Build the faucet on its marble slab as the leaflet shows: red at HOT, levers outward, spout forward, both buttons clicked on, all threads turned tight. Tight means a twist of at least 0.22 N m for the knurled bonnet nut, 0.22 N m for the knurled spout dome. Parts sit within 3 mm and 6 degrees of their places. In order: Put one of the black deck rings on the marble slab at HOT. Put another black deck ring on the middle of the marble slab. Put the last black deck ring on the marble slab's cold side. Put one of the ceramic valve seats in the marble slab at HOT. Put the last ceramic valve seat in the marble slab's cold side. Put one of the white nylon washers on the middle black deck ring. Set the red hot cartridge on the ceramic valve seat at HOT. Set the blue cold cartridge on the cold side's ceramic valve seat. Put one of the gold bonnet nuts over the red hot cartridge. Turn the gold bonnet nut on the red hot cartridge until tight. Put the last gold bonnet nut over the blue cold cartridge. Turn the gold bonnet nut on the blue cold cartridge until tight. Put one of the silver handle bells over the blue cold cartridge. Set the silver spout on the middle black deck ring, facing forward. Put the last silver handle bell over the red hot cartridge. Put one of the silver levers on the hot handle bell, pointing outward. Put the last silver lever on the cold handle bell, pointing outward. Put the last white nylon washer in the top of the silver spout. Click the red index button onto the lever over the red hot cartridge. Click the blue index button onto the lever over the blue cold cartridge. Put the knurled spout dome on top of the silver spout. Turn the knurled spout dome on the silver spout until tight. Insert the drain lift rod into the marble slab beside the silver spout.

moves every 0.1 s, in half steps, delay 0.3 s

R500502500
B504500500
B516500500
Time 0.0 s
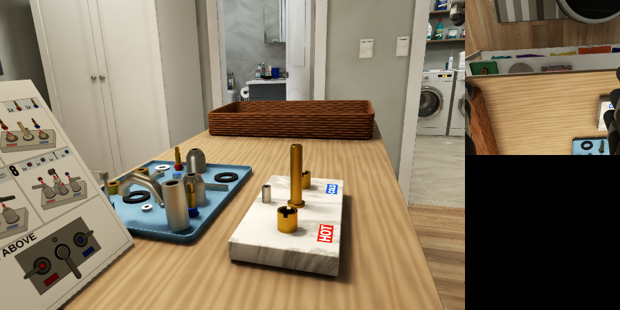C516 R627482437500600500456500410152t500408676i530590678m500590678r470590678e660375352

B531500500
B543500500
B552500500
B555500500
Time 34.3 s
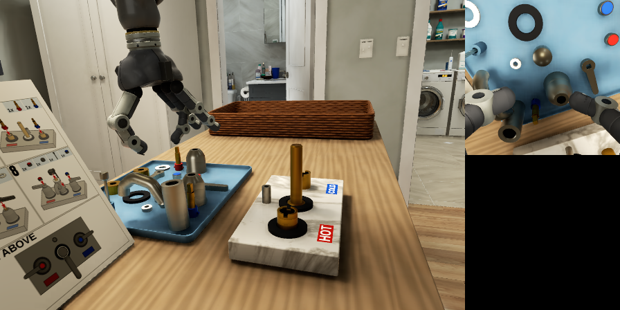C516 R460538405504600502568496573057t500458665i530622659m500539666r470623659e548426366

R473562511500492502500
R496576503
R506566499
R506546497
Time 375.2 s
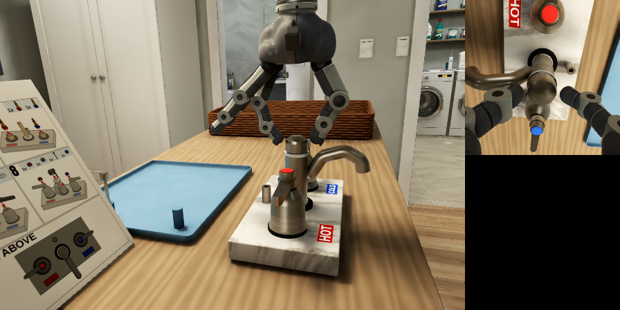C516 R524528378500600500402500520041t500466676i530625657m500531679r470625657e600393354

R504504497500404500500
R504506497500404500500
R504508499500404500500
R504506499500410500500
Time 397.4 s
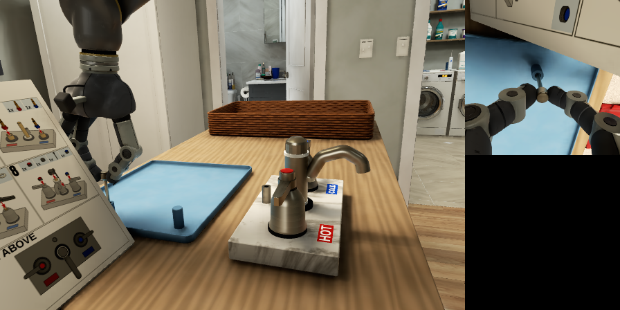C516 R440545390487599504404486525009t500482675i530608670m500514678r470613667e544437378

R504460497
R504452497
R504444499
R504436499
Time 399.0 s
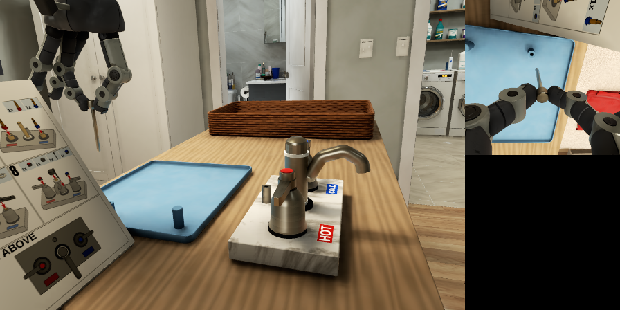C516 R440512390487599504404486525009t500482675i530603673m500514678r470600675e550426373

R598514489500558500500e535466492
R613520486498566498500
R625522486498572498500
R629524485498576498500
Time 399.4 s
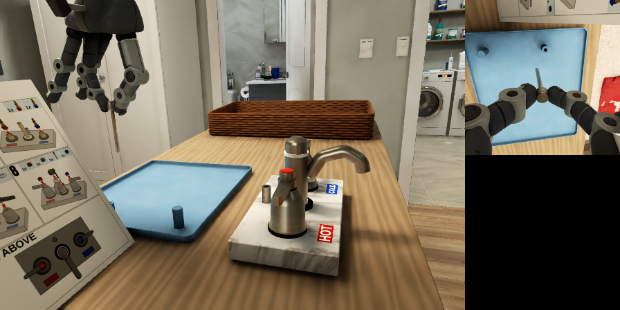C516 R454514388488599507415486551009t500482675i530603673m500514678r470600675e562414370

R629524485498576498500
R626524488498572498500
R618522487497568496500
R601522488497560496500
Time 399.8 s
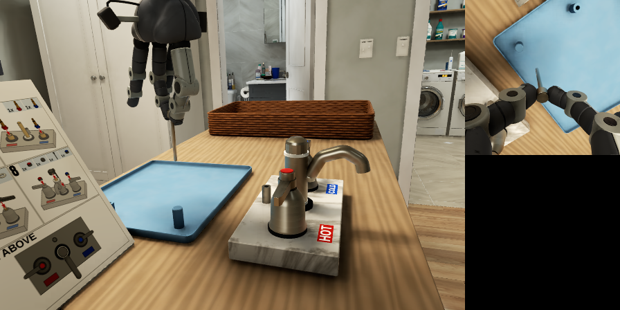C516 R477519386493599511449487585009t500482675i530603673m500514678r470600675e574404363

R581522490500550498500
R562520493500536498500
R542518495500522498500
R522512498500510498500
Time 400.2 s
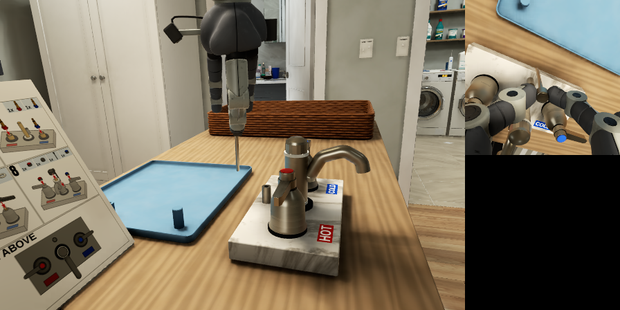C516 R503524384499599511499489599009t500482675i530603673m500514678r470600675e587397356

hold
hold
R502500498500500500500
hold
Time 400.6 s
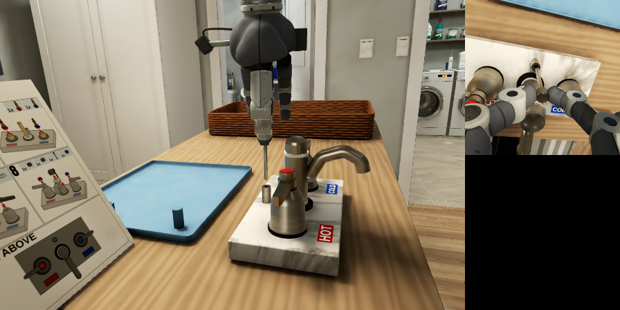C516 R513527383502599511519489598009t500482675i530603673m500514678r470600675e590396354

R502502498
R502506500
R502510500
R502512498
R502510498
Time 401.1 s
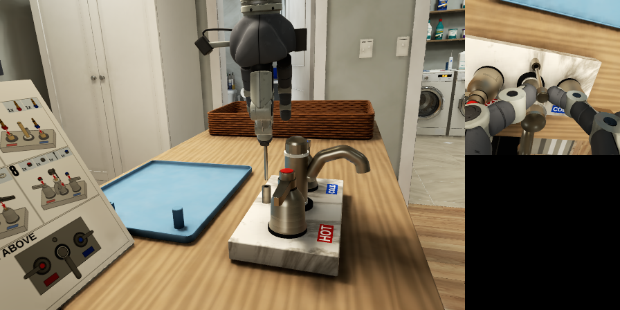C516 R513528383502599511519489598009t500482675i530603673m500514678r470600675e590396354

hold
R504504499
hold
R502504500
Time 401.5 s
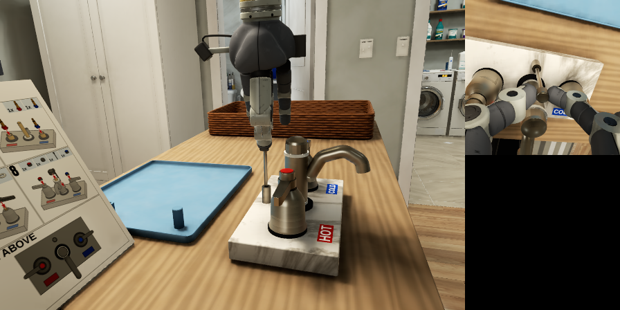C516 R512530383503599511519489598009t500482675i530603673m500514678r470600675e588396354

hold
R504502497
R504502497
R502504500
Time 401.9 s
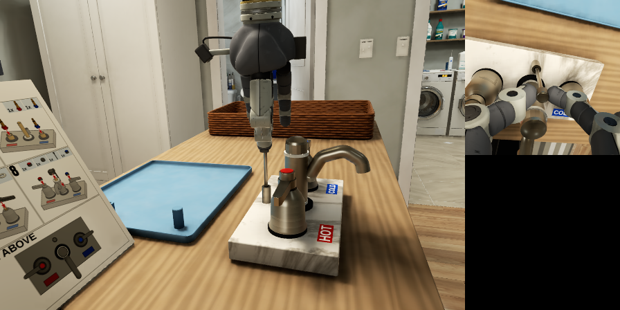C516 R512531383502599511519489598009t500482675i530603673m500514678r470600675e588397355

R502506500
hold
R504502497
hold
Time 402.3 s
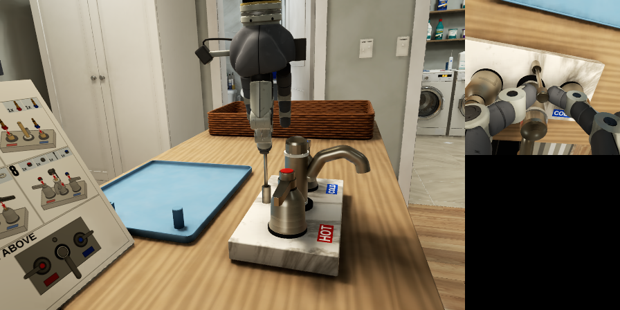C516 R512531383502599511519489598009t500482675i530603673m500514678r470600675e588397355

hold
hold
R502508500
R502516500
R502522500500500502500
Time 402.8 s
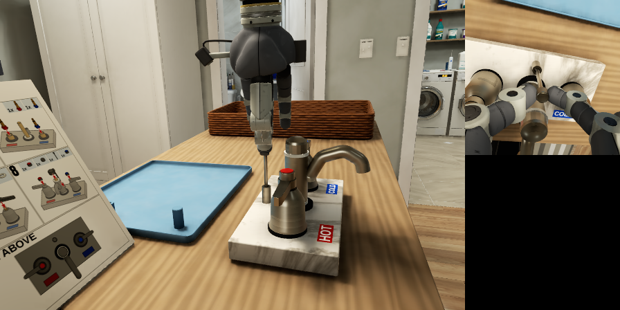C516 R513532383502599511519489598009t500482675i530603673m500514678r470600675e587397355

R504522499
R504518497
R502514498
R502508500
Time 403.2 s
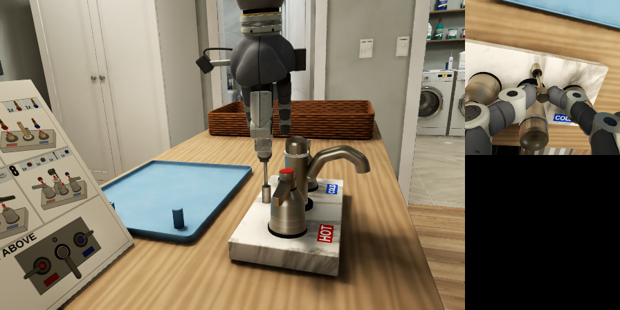C516 R513536383502599511519489598009t500482675i530603674m500514678r470600675e585398356

hold
hold
hold
Rt500509497i500504498m500488496
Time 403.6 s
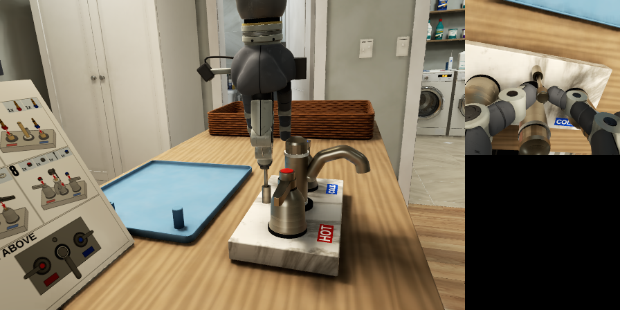C516 R513538383502599511519489598009t500482675i530603674m500514678r470600675e584398356

Rt500503499i500502499m500496499
Rt500499500i500499500m500501500
Rt500498500i500498501m500502500
Rt500497500m500503499
Rt500496500i500497502
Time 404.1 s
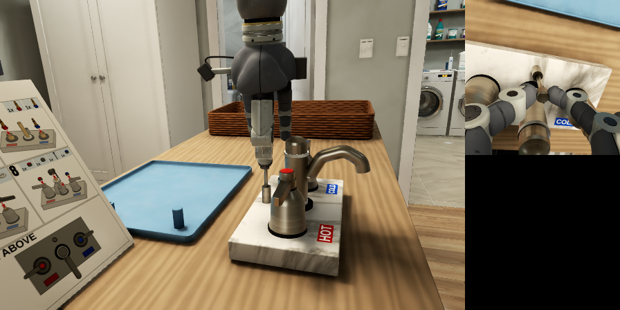C516 R513538383502599511519489598010t500482676i530605672m500515678r470600675e584398356

Ri500501500m500503500r500503498
Rt500498500i500512492r500513492
R502500498i500511493r500518488
R502490498i500515489m500501500r500518487
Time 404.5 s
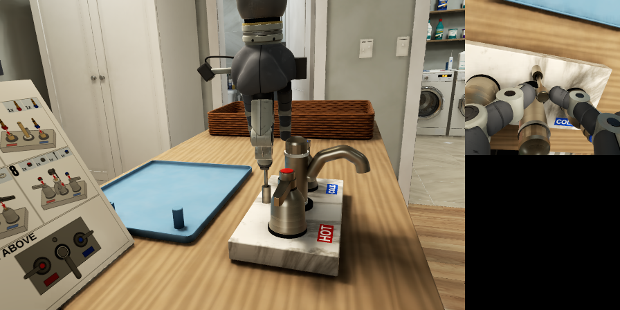C516 R513538383502599511519489598016t500479676i530602674m500518678r470600675e584398356

R502476500i500509493m500501500
R504460499i500507494r500507494
R504448497i500507493r500504496
R502442500i500506494r500503497
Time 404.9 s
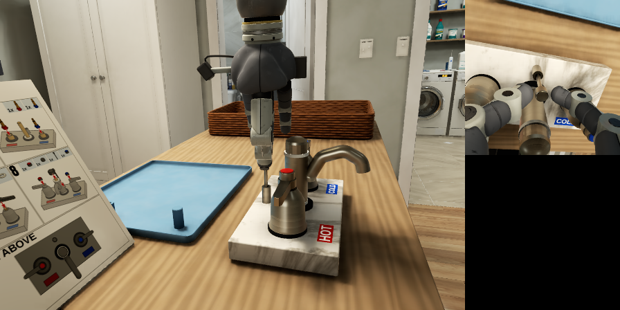C516 R512537383502599511519489598020t500477676i530613667m500520678r470616664e584398356

R502444500i500505496
R504466499
R502490500
R502502500
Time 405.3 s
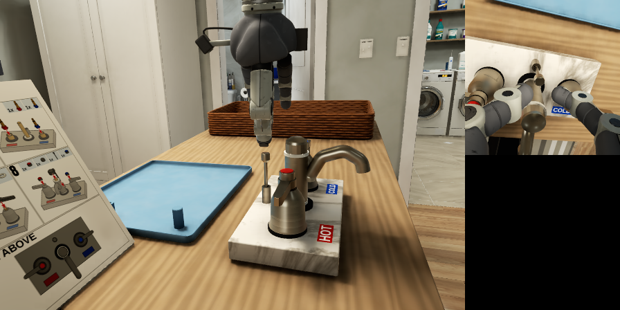C516 R512526383501599511519489598020t500477676i530622659m500521678r470623658e591395353

hold
hold
hold
R506476497t500491500m500509500
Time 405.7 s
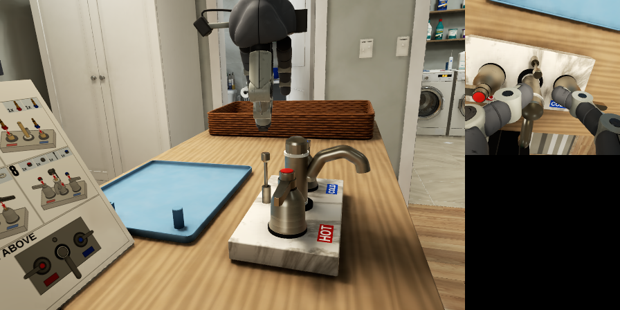C516 R512521383502599511519489598020t500477676i530625657m500521678r470624657e594395352

R513452494t500483500m500517500
R532440488t500477500m500523500
R546440484
R553448478
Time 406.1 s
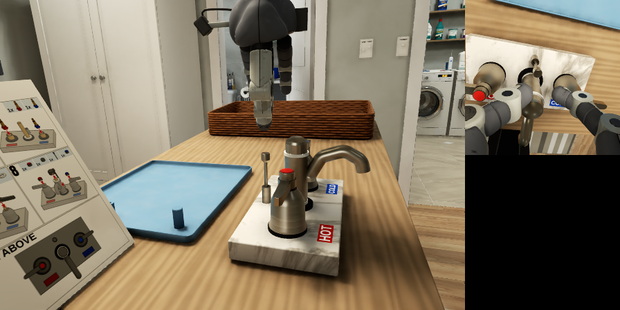C516 R513517382502599511519489598029t500473676i530625657m500525678r470624657e598393350

R555460478
R548470481
R536478486
R521488492
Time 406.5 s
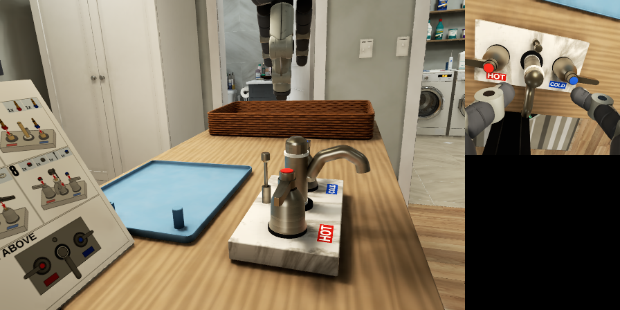C516 R521506379501599511519489598066t500455676i530625657m500544678r470624657e609391344

hold
hold
hold
R504500497
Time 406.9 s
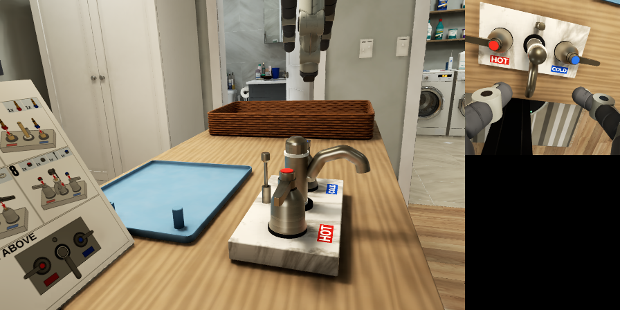C516 R529501376501599511519489598069t500453676i530625657m500545678r470624657e619391339

hold
hold
hold
hold
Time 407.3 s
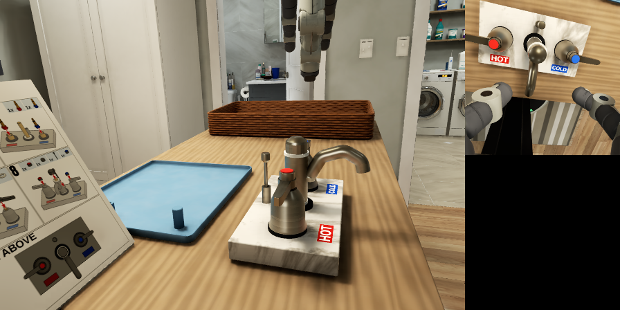C516 R529501376502599511519489598069t500453676i530625657m500545678r470624657e618391339

hold
hold
hold
hold
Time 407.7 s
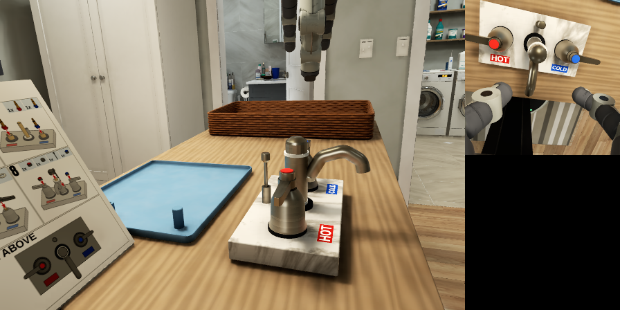C516 R529501376502599511519489598069t500453676i530625657m500545678r470624657e618391339

hold
hold
hold
hold
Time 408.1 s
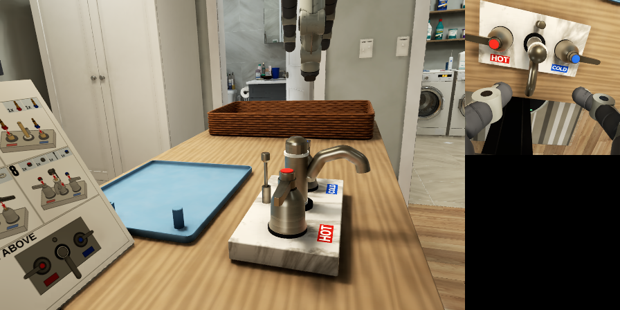C516 R529501376502599511519489598069t500453676i530625657m500545678r470624657e618391339

done
